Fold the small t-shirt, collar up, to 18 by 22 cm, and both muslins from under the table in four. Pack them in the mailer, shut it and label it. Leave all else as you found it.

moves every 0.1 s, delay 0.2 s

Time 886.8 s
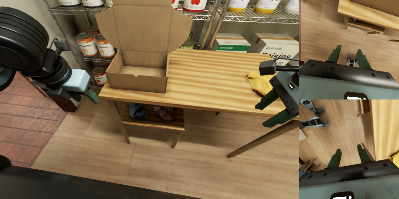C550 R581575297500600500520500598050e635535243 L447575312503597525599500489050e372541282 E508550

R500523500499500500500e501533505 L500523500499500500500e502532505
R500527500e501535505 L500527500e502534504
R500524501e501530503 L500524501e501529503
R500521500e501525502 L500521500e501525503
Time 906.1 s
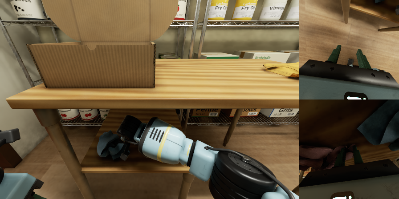C528 R485618356507586550401501513017e545567286 L437580278500598519600500502050e370562255 E500528

hold
R500504500500500500493
hold
hold
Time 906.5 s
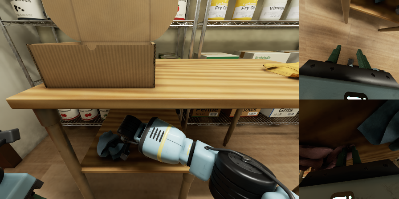C528 R485618356507586550401500513010e545567286 L437580278500598519600500502050e370562255 E500528

R501504499
R501504499499500500497
hold
hold
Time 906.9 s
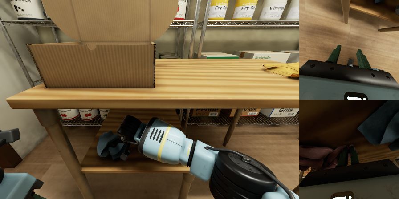C528 R485618356507586550401500513006e545567286 L437580278500598519600500502050e370562255 E500528

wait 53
R500503500
R500502500
R500501500
R500501500500500500495
R500500500
hold
hold
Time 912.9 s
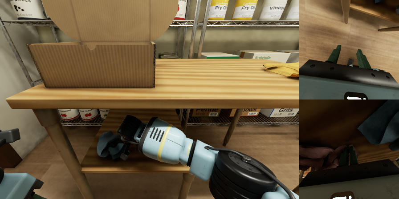C528 R485618356507586550401501512002e545567286 L437580278500598519600500502050e370562255 E500528

hold
hold
R501496498502500500500
R502491495504499500500
R504486491507498499500
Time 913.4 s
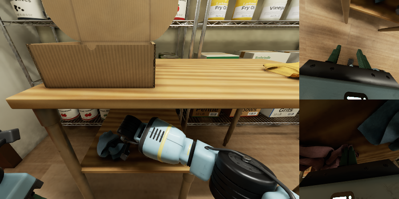C528 R485617356507586551401500513002e546567286 L437580278500598519600500502050e370562255 E500528

R505484488509497499500
R506484486510497499500
R507485485509497500500
R508488483507496500500
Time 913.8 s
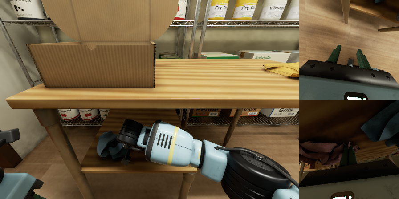C528 R487611351505579561400500509002e555567287 L437580278500598519600500502050e370562255 E500528

R509490481506496500500
R510491479506496500500
R511492478505495500500
R512492478505495500500
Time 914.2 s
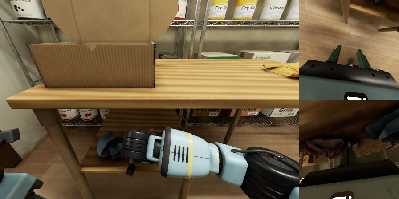C528 R491606343501572569400499503002e566567287 L437580278500598519600500502050e370562255 E500528

R512492477505496500500
R512492476505496500500
R511492477505496499500e518495498
R509492477505496499500e516488500
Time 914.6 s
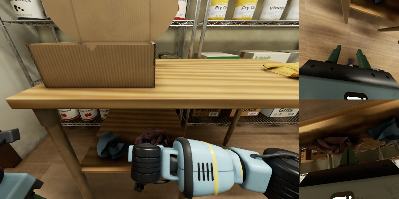C528 R496603333496567575400499496002e575567286 L437580278500598519600500502050e370562255 E500528

R507491477504495500500e514488500
R506491476500494499500
R505491476496494499500
R504491476495494499500
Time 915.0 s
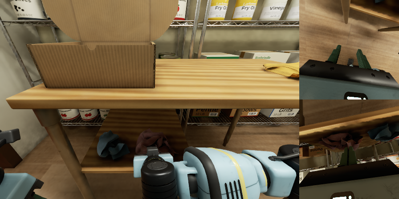C528 R500599323491563577401500488002e582563286 L437580278500598518600500502050e370562255 E500528

R503490476495494499500
R503490476495494498500
R503489475495494499500
R502489475495494499500
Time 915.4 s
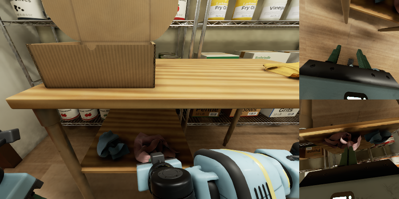C528 R502595312485569571402501479002e586560286 L437580278500598519600500502050e370562255 E500528

R502488475495494499500
R501487476495494499500
R500488476495494498500
R499490480496495499500
